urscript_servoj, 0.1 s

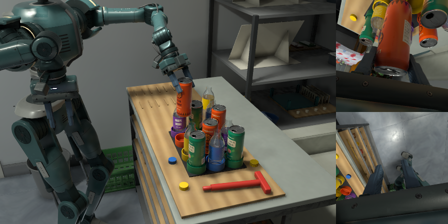R joints 133 86 -120 111 -82 101 -96, 361 -428 332, 0 0 -100, -85 -53 0, 36. L joints 90 29 -95 96 -116 58 47, 575 33 267, 52 -29 -80, 48 88 0, 57. Torso joints 465. Base. Camera 888 -1073 763, -29 84 -46, 95 32 -2
servoj([2.3216, 1.4974, -2.0904, 1.9415, -1.4384, 1.7626, -1.6834]) # right
rq_move(171) # right
servoj([1.5750, 0.5015, -1.6570, 1.6739, -2.0322, 1.0094, 0.8258]) # left
rq_move(124) # left
set_torso([0.465])
set_base([0.000, 0.000, 0.0000])

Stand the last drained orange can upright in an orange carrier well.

servoj([2.3222, 1.4985, -2.0902, 1.9425, -1.4385, 1.7628, -1.6832]) # right
servoj([1.5393, 0.4915, -1.6695, 1.6674, -2.0940, 0.9794, 0.8591]) # left
rq_move(128) # left
set_base([0.000, 0.000, 0.0004])
